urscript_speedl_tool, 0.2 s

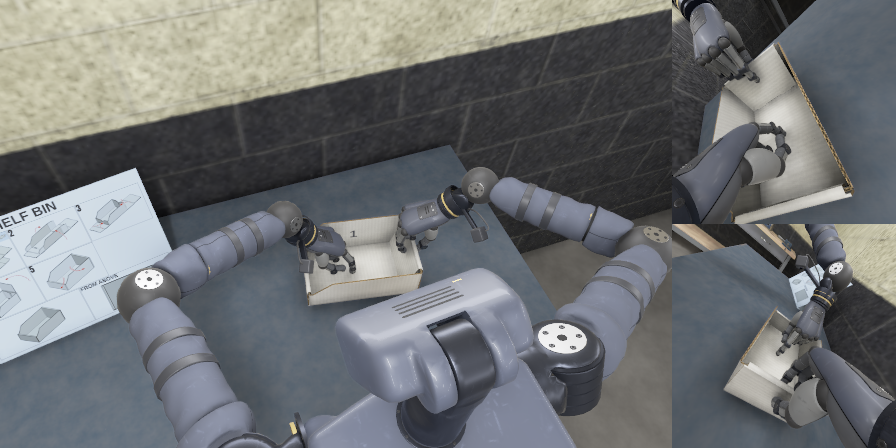R 164 995 669, -10 100 -1, -99 -10 -9, 6, tips 16 31 123, 16 60 125, 6 44 68, -10 41 61, -21 40 55. L -23 1049 644, -12 99 -4, -94 -13 -31, 0, tips 33 -78 94, 29 -107 122, 5 -40 64, -10 -38 59, -22 -38 54. Camera 1069, 0 80 59, 100 0 0

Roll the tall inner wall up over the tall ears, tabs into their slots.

speedl(in_tool([0.002, -0.003, -0.005, -0.27, 0.00, 0.00]), a=5) # right
rq_move(254) # right
set_thumb([0.001, 0.022, -0.007]) # right
set_index([0.002, -0.012, -0.003]) # right
set_middle([0.000, 0.002, -0.005]) # right
set_ring([0.001, 0.003, -0.005]) # right
set_little([0.000, 0.000, 0.000]) # right
speedl(in_tool([-0.002, 0.001, 0.001, -0.03, -0.03, -0.01]), a=5) # left
rq_move(255) # left
set_thumb([0.000, 0.000, 0.000]) # left
set_index([0.001, -0.023, -0.008]) # left
set_middle([0.000, 0.000, 0.000]) # left
set_ring([0.000, 0.000, 0.000]) # left
set_little([0.000, 0.000, 0.000]) # left
